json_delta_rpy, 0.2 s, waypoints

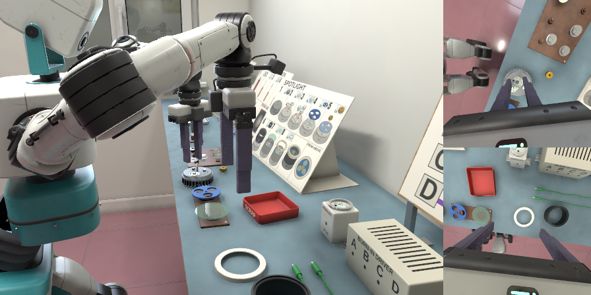R 379 -326 971, 0 0 -100, -20 -98 0, 128. L 429 104 857, 0 0 -100, 94 33 0, 32. Base. Camera 103 -953 1243, 35 88 -31, 93 -38 -2

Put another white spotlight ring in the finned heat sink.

{"right": {"position": {"x": -0.4, "y": 0.1, "z": -0.1}, "rotation": {"roll": -0.2, "pitch": 0.1, "yaw": 0.6}}, "left": {"position": {"x": 0.7, "y": 0.9, "z": -9.0}, "grip": 0.19}, "base": {"forward": -0.1, "left": 0.0, "turn_left": 0.0}}
